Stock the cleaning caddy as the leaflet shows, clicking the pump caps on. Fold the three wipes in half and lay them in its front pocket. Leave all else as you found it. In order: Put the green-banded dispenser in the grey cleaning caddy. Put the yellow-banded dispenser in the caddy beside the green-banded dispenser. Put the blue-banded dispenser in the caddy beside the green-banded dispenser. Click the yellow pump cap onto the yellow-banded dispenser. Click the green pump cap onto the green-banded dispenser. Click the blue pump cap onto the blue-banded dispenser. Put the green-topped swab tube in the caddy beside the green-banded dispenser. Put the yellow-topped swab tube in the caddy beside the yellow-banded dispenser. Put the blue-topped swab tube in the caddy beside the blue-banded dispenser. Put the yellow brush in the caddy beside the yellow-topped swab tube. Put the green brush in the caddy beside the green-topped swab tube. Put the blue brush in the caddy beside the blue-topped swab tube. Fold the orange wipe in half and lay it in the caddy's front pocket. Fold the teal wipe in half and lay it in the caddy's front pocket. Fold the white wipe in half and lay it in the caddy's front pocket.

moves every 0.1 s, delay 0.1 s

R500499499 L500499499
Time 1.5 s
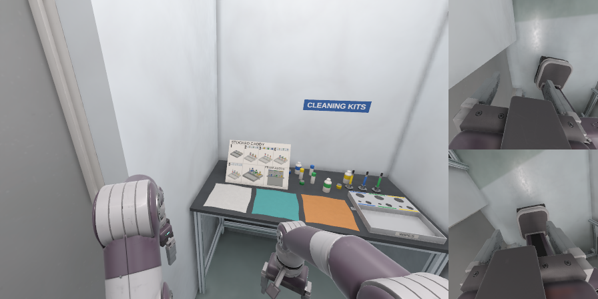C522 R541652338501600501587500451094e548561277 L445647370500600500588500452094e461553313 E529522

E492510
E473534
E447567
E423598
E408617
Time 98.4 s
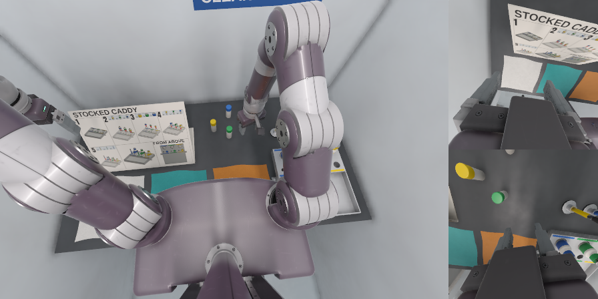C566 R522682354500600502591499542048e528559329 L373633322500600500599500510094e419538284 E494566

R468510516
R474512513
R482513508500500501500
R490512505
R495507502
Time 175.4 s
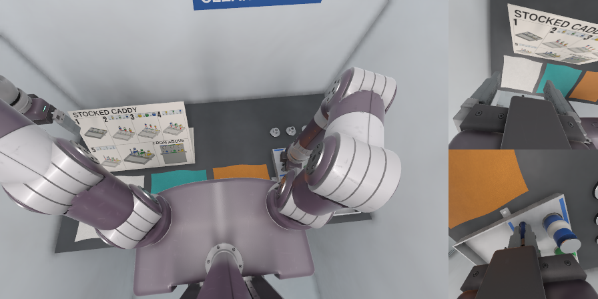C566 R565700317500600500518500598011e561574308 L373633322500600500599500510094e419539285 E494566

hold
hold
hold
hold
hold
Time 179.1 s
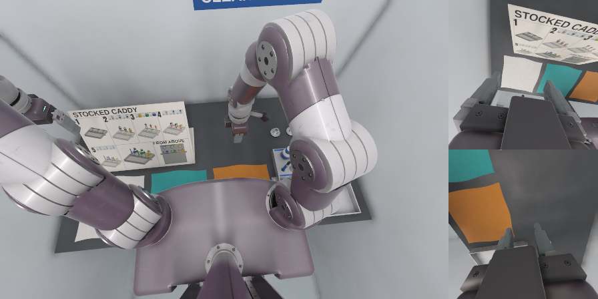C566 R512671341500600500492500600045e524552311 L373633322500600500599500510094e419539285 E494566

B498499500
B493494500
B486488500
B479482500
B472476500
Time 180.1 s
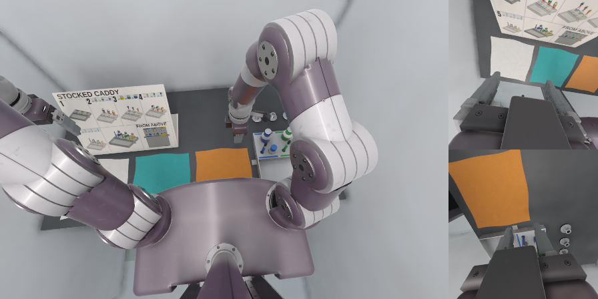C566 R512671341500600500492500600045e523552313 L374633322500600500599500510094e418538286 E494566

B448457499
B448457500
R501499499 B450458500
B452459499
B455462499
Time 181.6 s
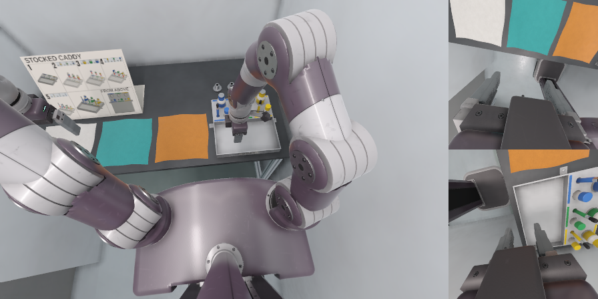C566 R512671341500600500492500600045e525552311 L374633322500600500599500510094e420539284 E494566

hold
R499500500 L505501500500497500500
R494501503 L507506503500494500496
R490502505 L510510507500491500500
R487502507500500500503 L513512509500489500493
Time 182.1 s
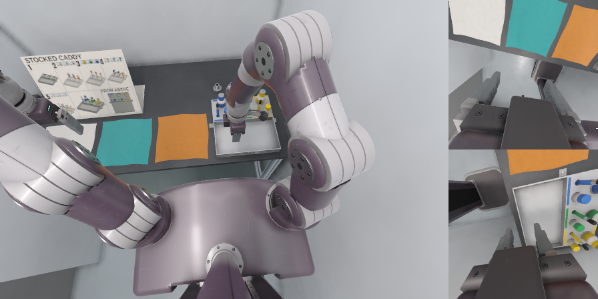C566 R510672342500600500492500600045e523552312 L375635323500600500599500516090e419539286 E494566

R485502508 L516514510500486500500
R483503508 L517516510501484500497
R482503508 L518517510501484500500
R482503509 L518517511500484500497
R482503509 L518517512500484500500
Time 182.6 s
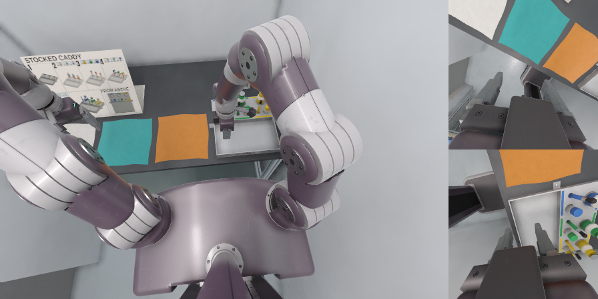C566 R500673347501600500492500600048e518556314 L384644329500600500590500543081e420541290 E494566

R482503509500499501500 L518518512501484500496
R482503509 L518517511501484500500
R482503509 L518517511500484500497
R483503509 L518517511500484500500
R482503509 L518517512501484500497
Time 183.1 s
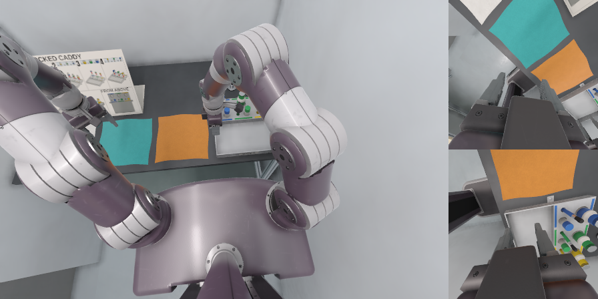C566 R490676352500600500491500600048e512561317 L393654336500600499572501569074e421545298 E494566

R482503509 L518517511501484500500
R482503509 L518517511501484500497
R483504509 L518517512500484500500
R484505508 L518517512500483500496
R486507508 L518517511501483500500
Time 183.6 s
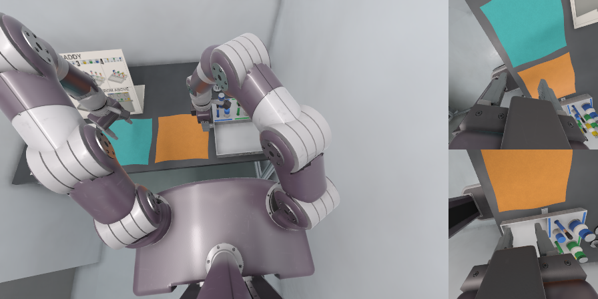C566 R480678358500600500491500600048e506567320 L402665343500600499547501588064e423550306 E494566

R489511506 L518517511501484500497
R493515504 L518517511501484500500
R496517504 L518517511501484500497
R497519503 L518517512501484500500
R498520502 L518518512500484500497
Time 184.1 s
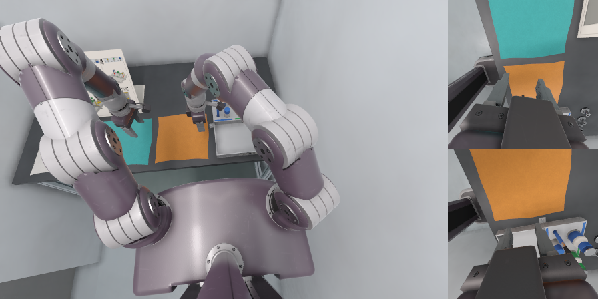C566 R474686361500600500491500600048e502576323 L412675350500600500517500599058e426557315 E494566

R498520502 L517522511500486500500
R498520503 L517527511501489500500
R498520503 L517533510501492500500
R498520502 L516537510501495500496
R498518502 L514536509501497500500
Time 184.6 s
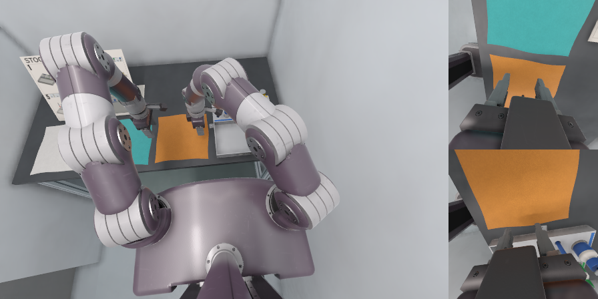C566 R473698363500600500491500600048e499586326 L421691356500600499495501600051e430569325 E494566

R499516501 L512532508501497500500
R499512501 L510524505501498500500
R500508500 L507516503501499500500
R500503500 L504508501
hold
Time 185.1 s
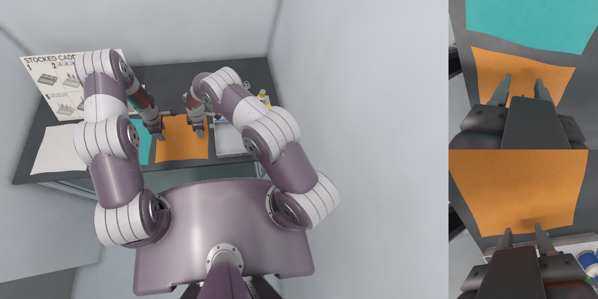C566 R472705364500600500491500600048e498593328 L426705360500600499491501600051e433583332 E494566

R501499499
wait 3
L502498499
L502497499
hold
hold
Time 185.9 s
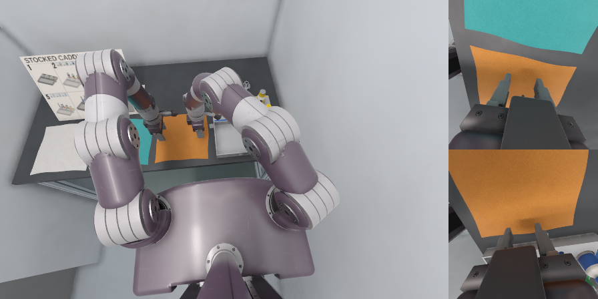C566 R472705364500600500491500600048e498594328 L426705360500600500491500600051e433583332 E494566

hold
R501502499 L501502500
R501505499 L500506500
R501509500 L500510500
R500511500 L500512500
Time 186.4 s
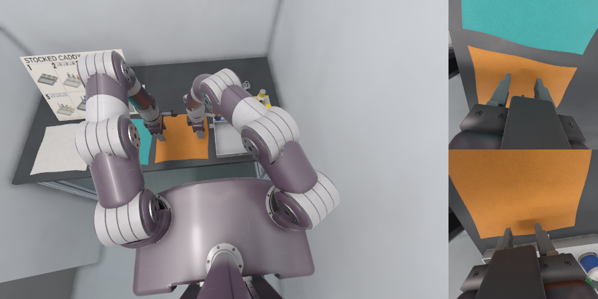C566 R472707364500600500491500600048e498595328 L426707360500600500491500600051e433585333 E494566

R501513500 L500513500
R501512500 L499513499
R501509499 L499510500
R501506499 L500506500
L501502500
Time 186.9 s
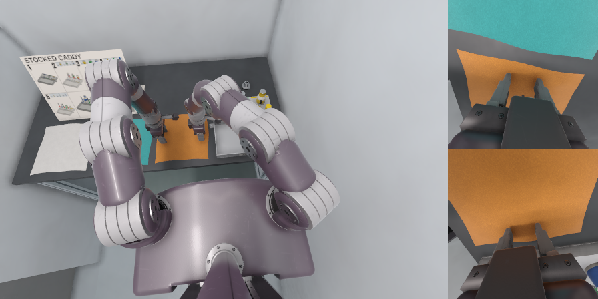C566 R472714364500600500491500600048e497601329 L425714360500600500491500600051e432591334 E494566

R501500500 L501500499
hold
L501499499
hold
R501500499 L501500499
R501501499 L501501499
R501502499 L501502500
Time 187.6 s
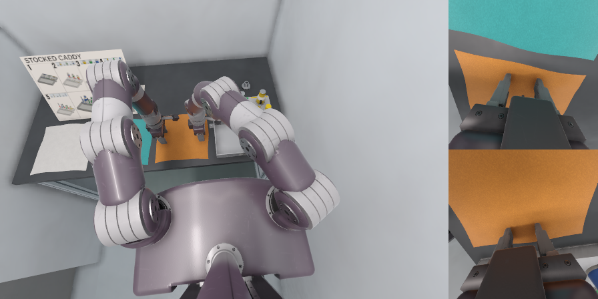C566 R472715364500600500491500600048e497602329 L425715360500600500491500600051e432592334 E494566

R501502499 L501502499500499500497
R501503499
hold
R501503499500500500503
R501502499
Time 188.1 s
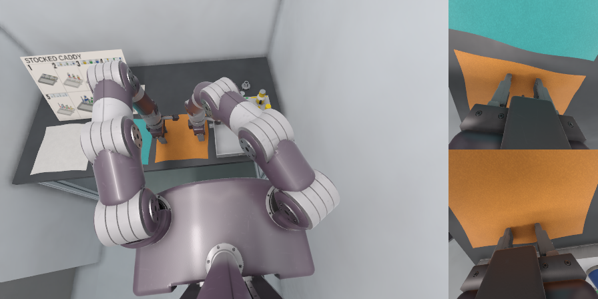C566 R471715365500600501491499600048e497603330 L425715361500600500490500600048e432593335 E494566

hold
R501502498500500500494 L501501499500500500496
hold
hold
hold
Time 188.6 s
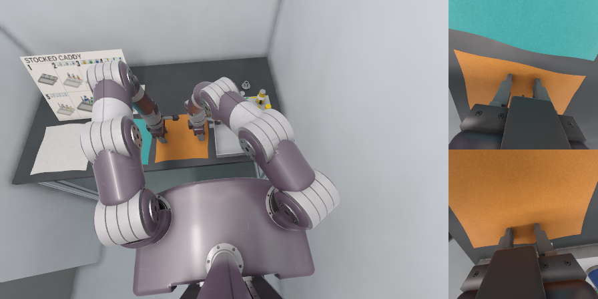C566 R471715365500600501491499600045e497603330 L425715361500600500490500600045e432593335 E494566

R501502499500500500493 L501502499500500500493
hold
R501502499500500500493 L501501499500500500493
hold
R501502499500500501494 L501502499500500500494
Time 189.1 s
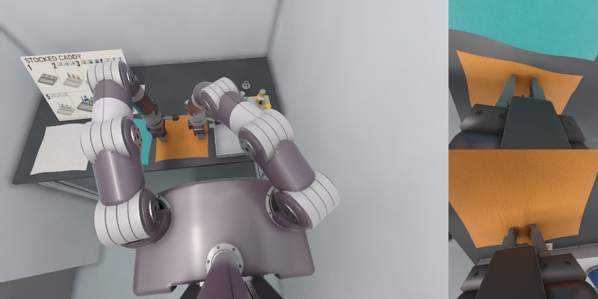C566 R471715365500600501491499600032e497603330 L425715361500600500490500600032e432593335 E494566

hold
R501502499500500500493 L501501499500500500493
hold
R501502499500500500493 L501502499500500500494
hold
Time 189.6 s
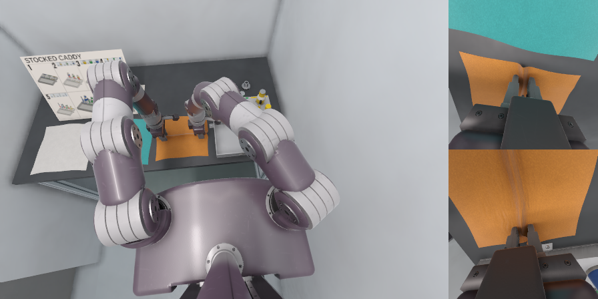C566 R471715365500600501491499600014e497603330 L425715361500600500490500600015e432593335 E494566

L501502499500501500497
L501501499
R501503499499500500494 L500501499500500500495
L500502499
R501502498500500500495 L501502499500500500495
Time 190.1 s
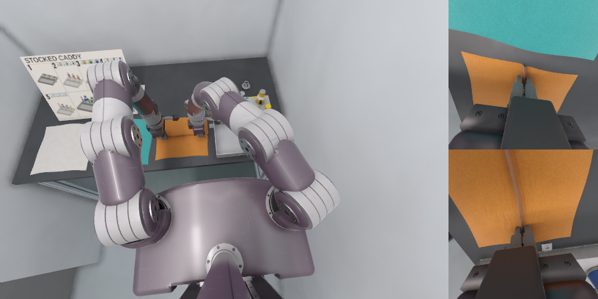C566 R471715365500600500491500600008e497603330 L425715361500600500491500600007e432593335 E494566

hold
hold
L501501499
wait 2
R502500498 L500499499
R502497498 L500495499
R502492498 L501491499
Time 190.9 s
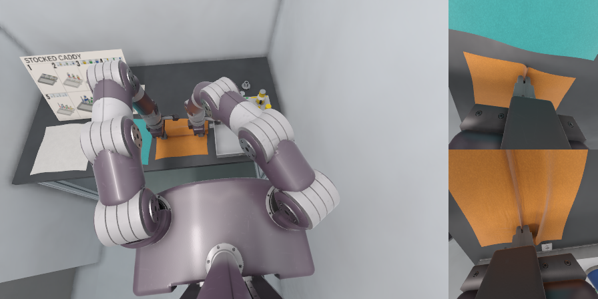C566 R471715365500600501490499600002e497603329 L425715361500600500491500600002e432593335 E494566

R501487498 L501487498
R501483499 L501483498
R501481499 L501481499
R501480499 L501479500
R501479499 L500479499499500500500
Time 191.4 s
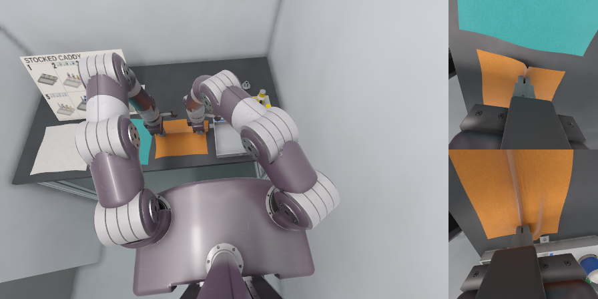C566 R471707364500600501490499600002e498596328 L425707361500600500491499600002e432586333 E494566

R501478500 L500479499
R502478499 L501478499
R502479499 L501478499
R502479499 L501478499
R501478499 L501478500
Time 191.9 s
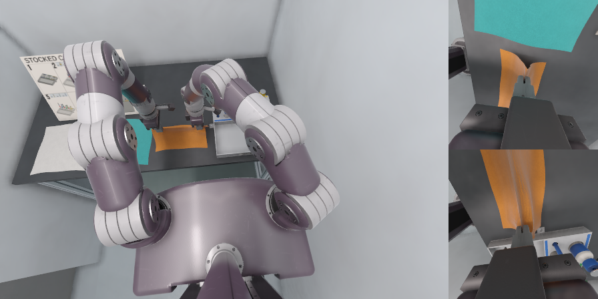C566 R472695365500600500491499600002e499587327 L425695360500600500491500600002e433576329 E494566

R501478499 L501479499
R501479499 L500479499
R501479499 L500478499
R501479499 L501479499
R501480499 L501481499
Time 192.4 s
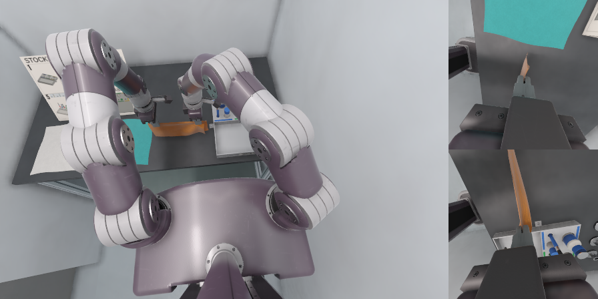C566 R471684364500600501491499600002e501578324 L425683361500600500491500600002e434567325 E494566

R502483499 L501483499
R501486499 L501486499
R501490499 L501490499
R501493499 L500492500
R501496499
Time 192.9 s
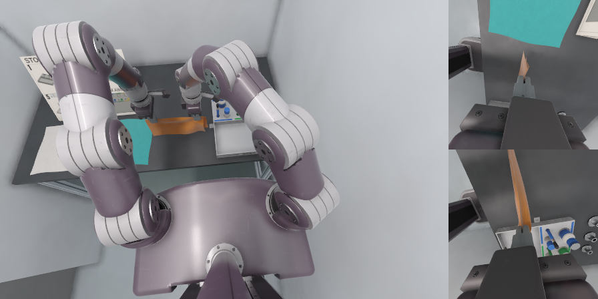C566 R471677364500600500491500600002e502572322 L425676361500600500491500600002e435562321 E494566

L501498499
hold
hold
hold
hold
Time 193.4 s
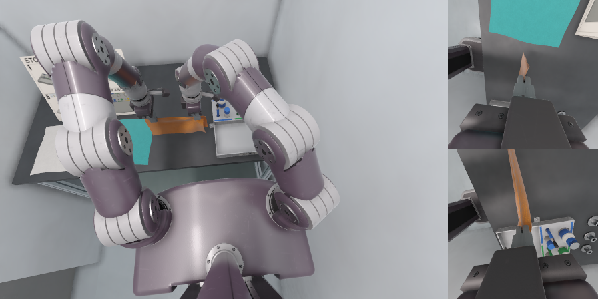C566 R471676364500600500491500600002e502572322 L425675361500600500491500600002e435561321 E494566

hold
hold
hold
hold
hold
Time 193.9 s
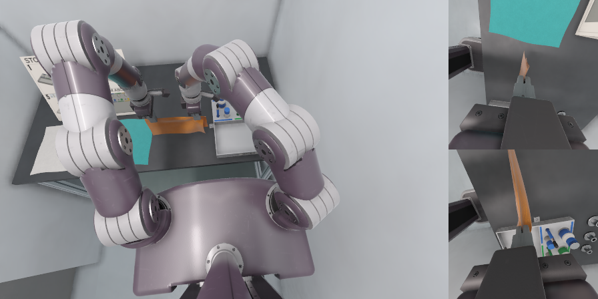C566 R471676364500600500491500600002e502572322 L425676361500600500491500600002e435561321 E494566

hold
hold
hold
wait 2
R505498500 L504498499
R509497500 L508497500
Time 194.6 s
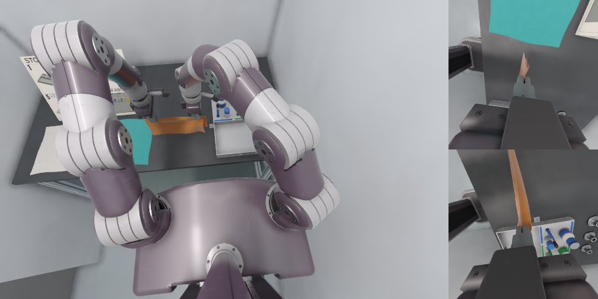C566 R471676364500600500491500600002e502572322 L425676361500600500491500600002e435561321 E494566

R513495500 L513495500
R517494501 L516494500
R521494501500500500500 L521494501
R524494502 L524494502
R528496503 L528496502
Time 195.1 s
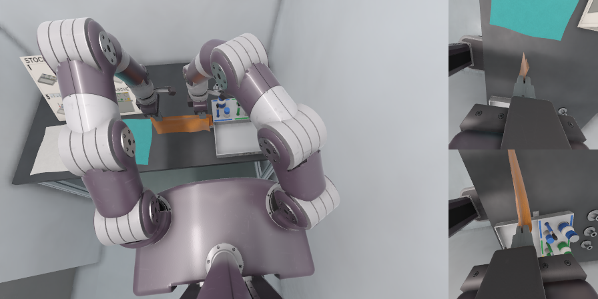C566 R479674365500600500490499600002e507568322 L433674361500600500491500600002e440559321 E494566

R531498504 L531497502
R532498504 L532498503
R532499503 L532499503
R532499503 L532500503
R531499504 L532500503
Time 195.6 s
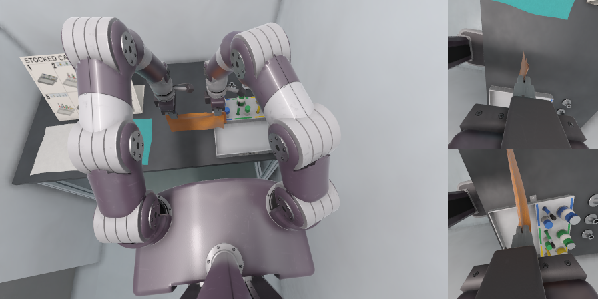C566 R495673367499600500490500600002e516564323 L448672363499600500491500600002e449559321 E494566

R531499504 L532499503
R532500503 L532499503
R531499503 L532499503
R531499504 L532500503
R531499504 L532500503
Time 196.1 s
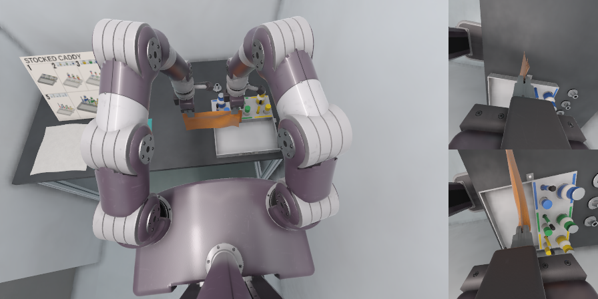C566 R512673370499600500490500600002e525563325 L466673365499600499491501600002e459561322 E494566

R531499504 L531499503
R531499504 L531499503
R531499503 L531499503
R530499503 L531500503
R530500504 L531501504
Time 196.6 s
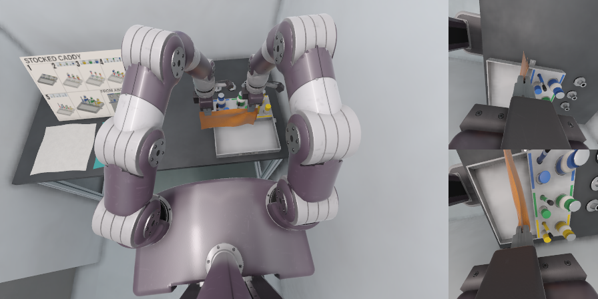C566 R529673372500600500490500600002e535562327 L483673367499600499491500600002e469564322 E494566

R529503506 L530503505
R526506507 L527506506
R520510507 L520511506
R513514505 L513514505
R507515503 L507515503
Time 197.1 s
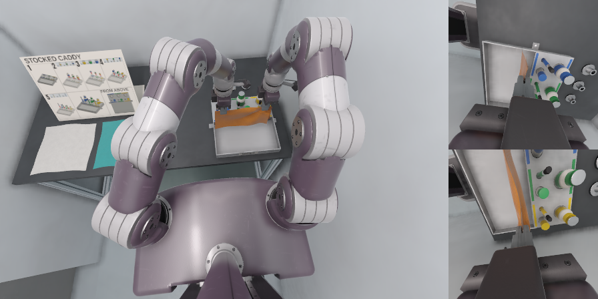C566 R543675375500600500490500600002e543565330 L497675370499600499491501600002e477572324 E494566

R502514501 L503514501
R500510500 L500511500
R499507499 L499508499
R499504499 L499504499
hold
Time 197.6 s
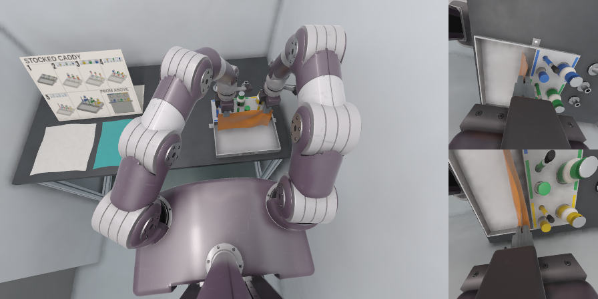C566 R546683377500600500490500600002e544571333 L500683372500600499491500600002e479578326 E494566

hold
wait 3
R498498498 L498499498
L497499498
hold
R499499499
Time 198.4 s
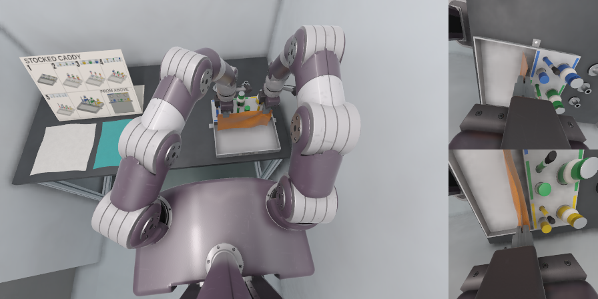C566 R546683377500600500490500600002e544571333 L500684372500600500491500600002e479578326 E494566

hold
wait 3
R499500499 L500501499
R499503499 L500503499
R499505499 L500505499
R499507498 L500507499
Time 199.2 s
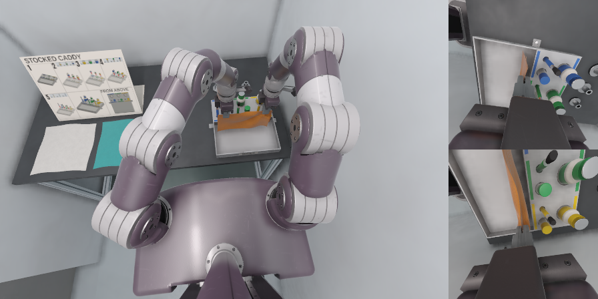C566 R546685377500600500490500600002e544571334 L500685372500600500491500600002e480579326 E494566

R499508496 L500508496
R500508493 L500509493
R500508490 L500509491
R500508490 L500508490
R500508490 L500507489
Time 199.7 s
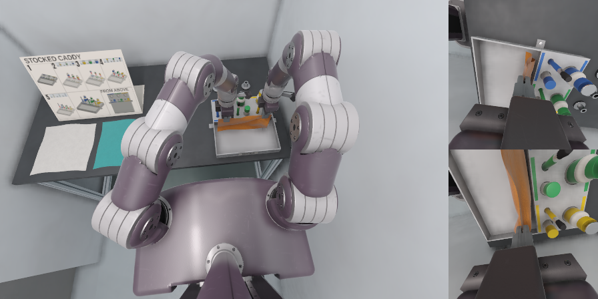C566 R546690374500600500490500600002e544574334 L501690369500600500491500600002e481581326 E494566

R501508489 L499507489
R501507489 L500507489
R500506488 L500507489
R500506488 L500506488
R500506489 L500506488
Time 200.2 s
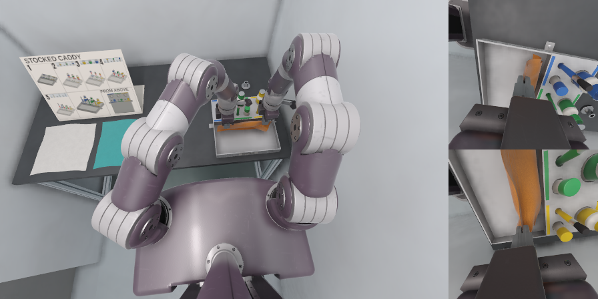C566 R546694368500600500490500600002e544575334 L501695364500600500491500600002e482582325 E494566

R500506488 L500506488
R500506488 L500507489
R501506489 L500507488
R501507489 L501507488
R500507488 L501507489
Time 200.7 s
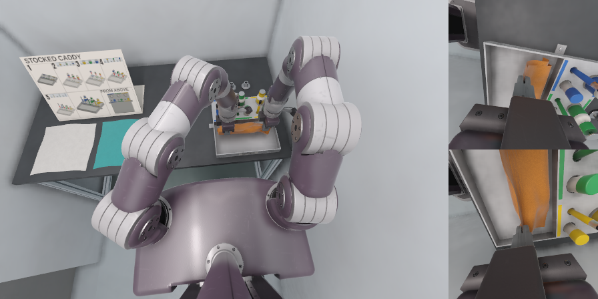C566 R547698362500600500490500600002e545577334 L502699358500600500491500600002e484582324 E494566

R500507489 L500508490
R500508490 L499508490
R500508490 L500508490
R501508490 L500508489
R501508489 L500508489
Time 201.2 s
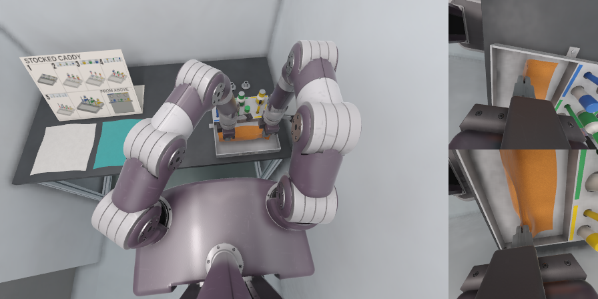C566 R547703357500600500490500600002e545579334 L502704353500600500491500600002e486584324 E494566

R500508489 L500508490
R500508490 L500508490
R500508491 L500508490
R500508490 L500508491
R500507492 L500507492
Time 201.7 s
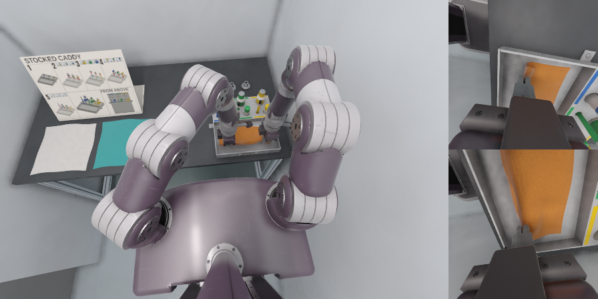C566 R548708352500600500490500600002e546583335 L503709348500600500491500600002e488587323 E494566

R500506493 L500506493
R500504495 L500505494
R500503496 L500503496
hold
hold
